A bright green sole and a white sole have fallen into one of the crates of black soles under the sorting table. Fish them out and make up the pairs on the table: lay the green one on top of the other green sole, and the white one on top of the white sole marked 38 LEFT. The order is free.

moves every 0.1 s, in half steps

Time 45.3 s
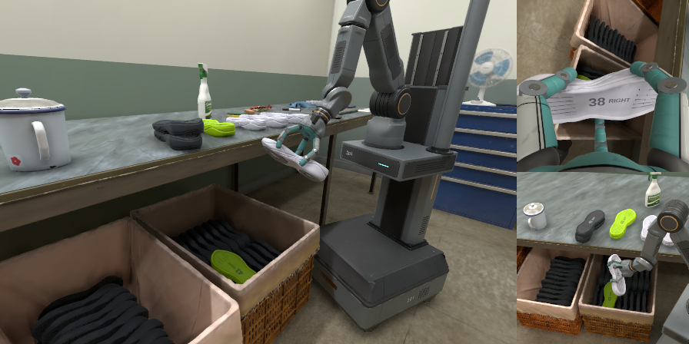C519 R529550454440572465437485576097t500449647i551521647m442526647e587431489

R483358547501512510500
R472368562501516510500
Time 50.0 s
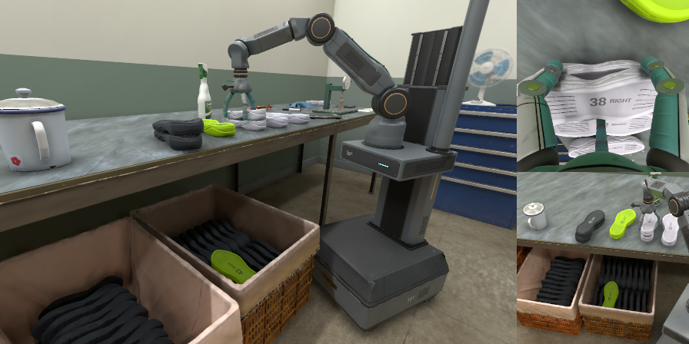C519 R484532539502600503473498596134t500425648i566533648m432535648e558450527

Rt500491498i508510497m494509498
Rt500495499i502505499m499504499
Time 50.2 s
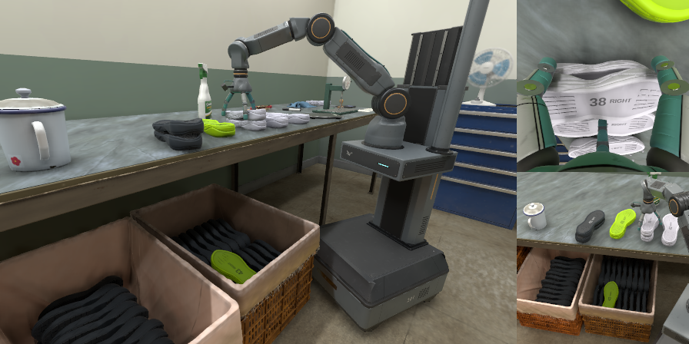C519 R484532539502600502473498596142t500420647i571541646m429541646e558450527

hold
Rt500499500
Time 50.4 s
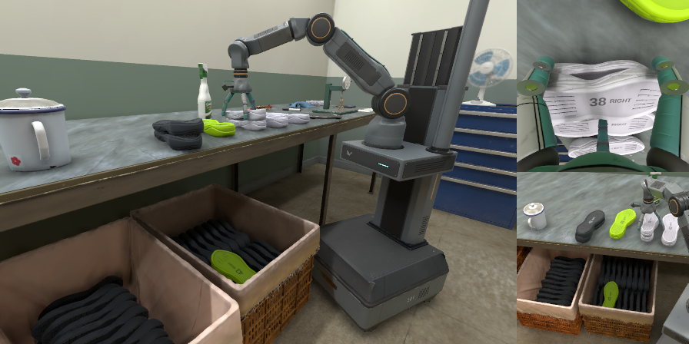C519 R484532539502600502473498596142t500418646i571541646m429541646e558450527

hold
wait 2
R502480500500500498500
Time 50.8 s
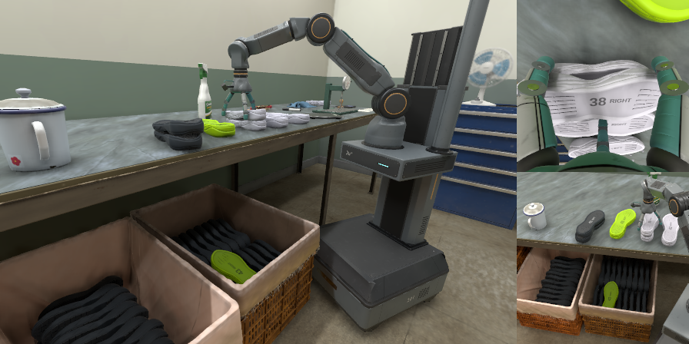C519 R484532539502600502473498596142t500418647i571541647m429541646e558450527

R502460500
R501430492500500506500
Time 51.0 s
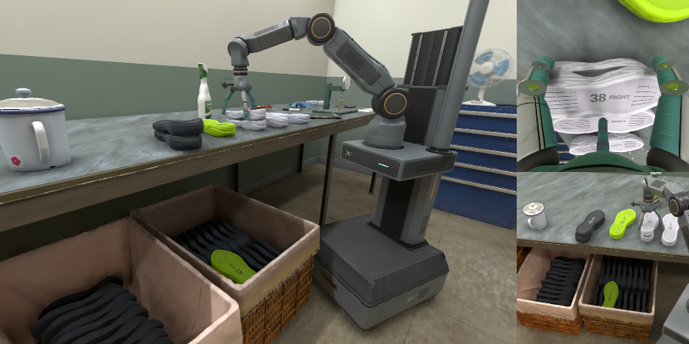C519 R484528539503600502473498596142t500418647i571541647m429541646e558450527

R505412482501498518500
R508408467500496532500
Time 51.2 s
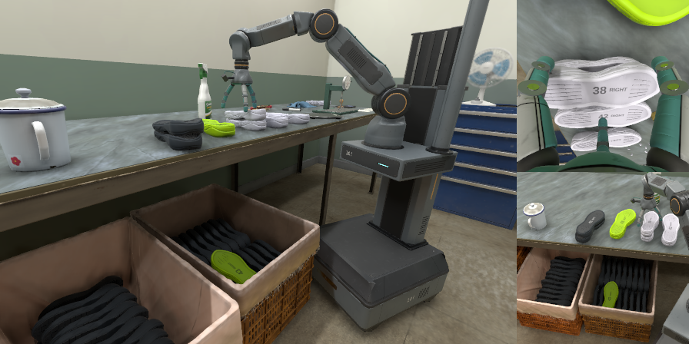C519 R484522538498600503472497596142t500418647i571541647m429541646e561447527

R511416455501496542500
R514432443499494548500
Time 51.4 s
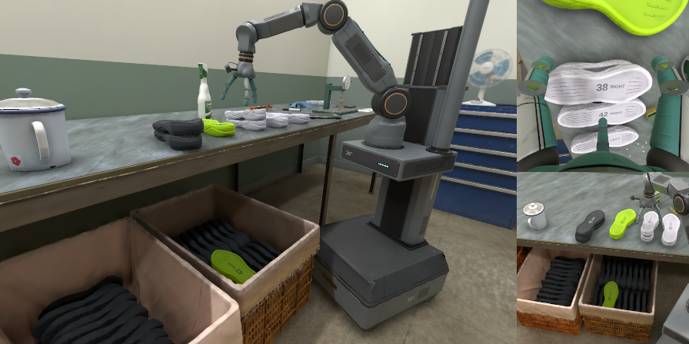C519 R484515534486599503472493596142t500418647i571541647m429541646e568440525

R518442435499494550500
R525452424497494550500
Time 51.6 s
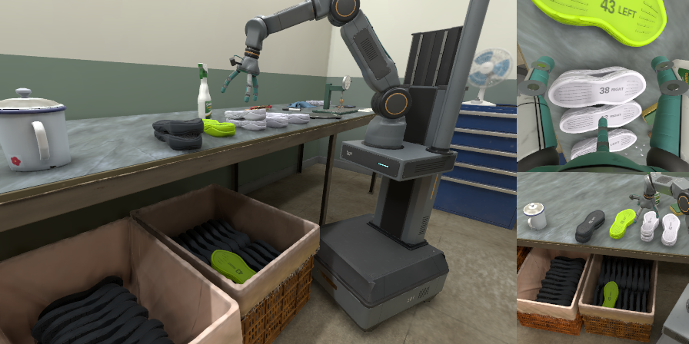C519 R485511529473596503471489595142t500418647i571541647m429541646e576433522

R532458412497492550500
R543464397495490548500
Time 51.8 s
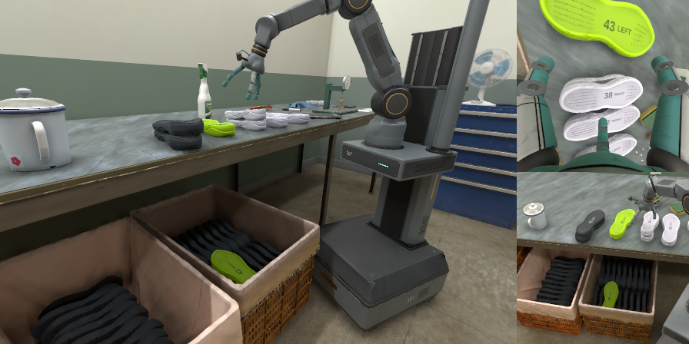C519 R487508522460592501471486595142t500418647i571541647m429541646e585428519

R552470382493488547500
R559482372493486539500
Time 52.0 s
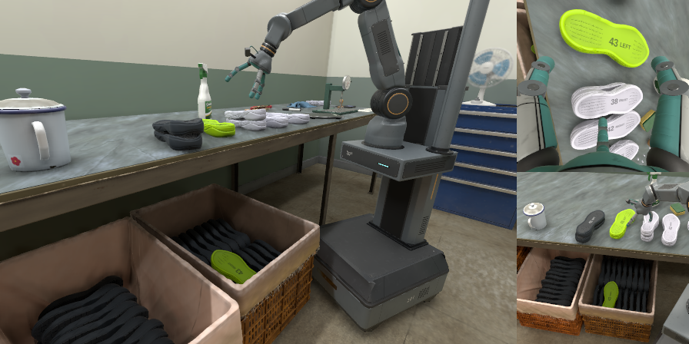C519 R491505513449586499470483594142t500418647i571541647m429541646e594423516

R565494367490484531500
R567508367490482523500
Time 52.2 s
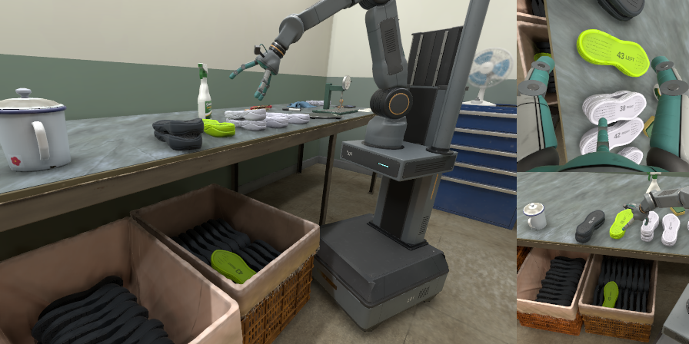C519 R495505502442581495467483593142t500418647i571541647m429541646e601421514

R567522369489480515500
R565538371491480509500
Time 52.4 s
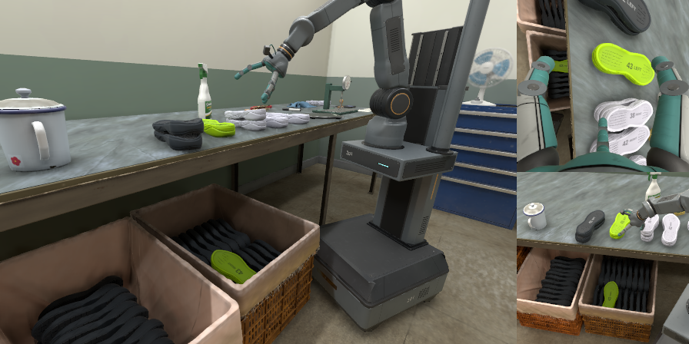C519 R499506494439579491465483592142t500418647i571541647m429541646e605419512

R562552376490478505500
R554570380490478507500
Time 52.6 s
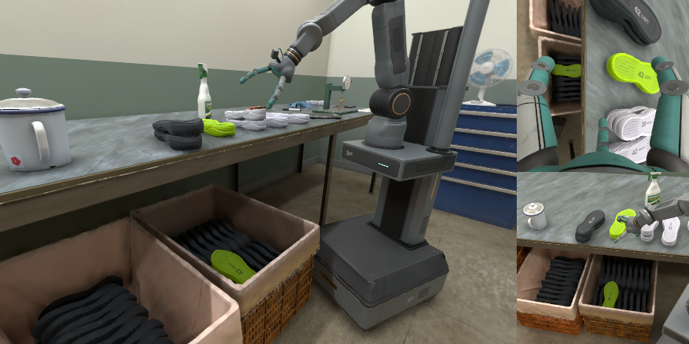C519 R504510484439578486460485590142t500418647i571541647m429541646e607419510

R545586389493476509500
R531602400493476511500
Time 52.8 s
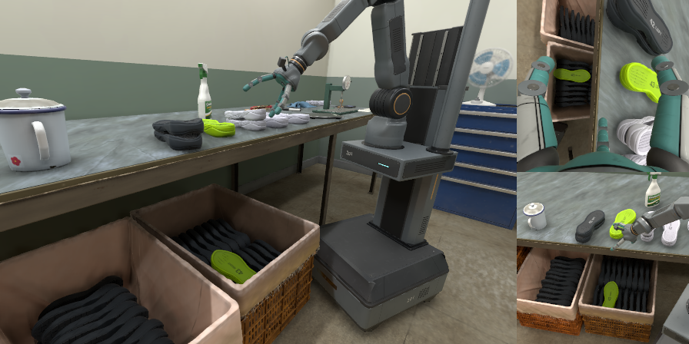C519 R508518473438575479453486587142t500418647i571541647m429541646e605420507

R518616411495474510500
R509626421499474510500
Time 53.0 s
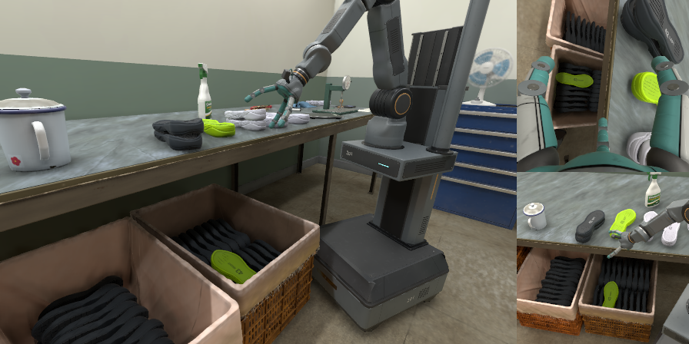C519 R509527467437573474448485584142t500418647i571541647m429541646e600422504

R501632432501474508500
R494634444502474506500
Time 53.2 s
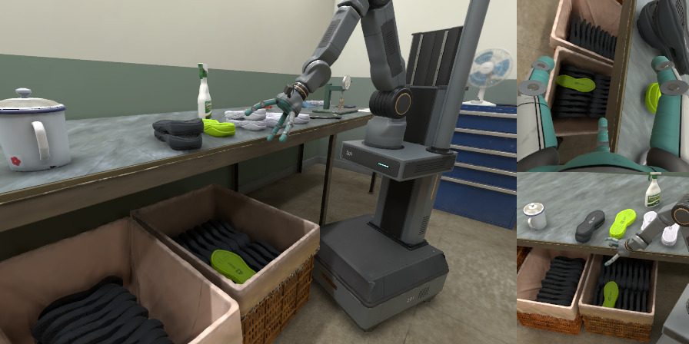C519 R509537461438572470443484580142t500418647i571541647m429541646e592426499

R489636453504474502500
R483638459506474500500
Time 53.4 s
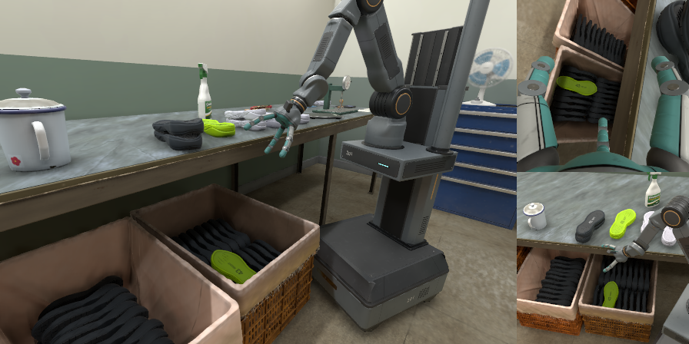C519 R508545458439572468439483577142t500418647i571541647m429541646e583432494

R481640463508476497500
R480640469512476495500
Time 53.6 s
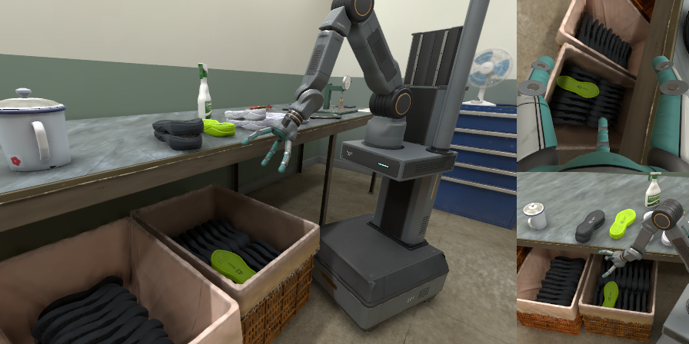C519 R506559454442574465432481571142t500418647i571541647m429541646e574439490

R478640473514476493500
R476640478515476491500
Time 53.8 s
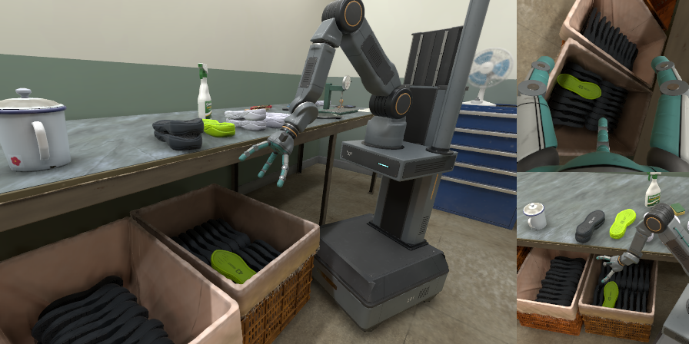C519 R505570452446576464427480566142t500418647i571541647m429541646e567447487

R477642484517478489500
R477642490521478485500
